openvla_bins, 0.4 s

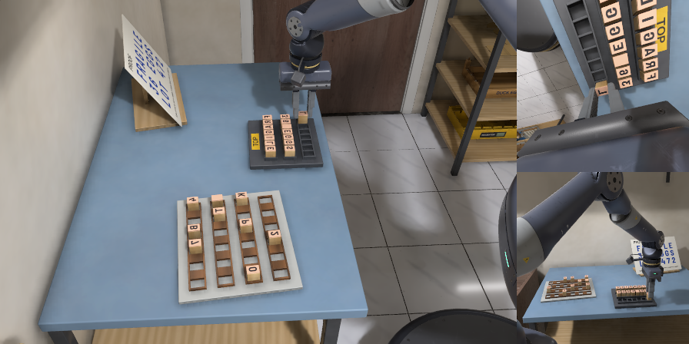R 104 -142 1129, 2 75 66, -100 4 -2, 21. Camera 698, -1 -75 -67

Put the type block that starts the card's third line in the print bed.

128 132 131 128 128 128 26
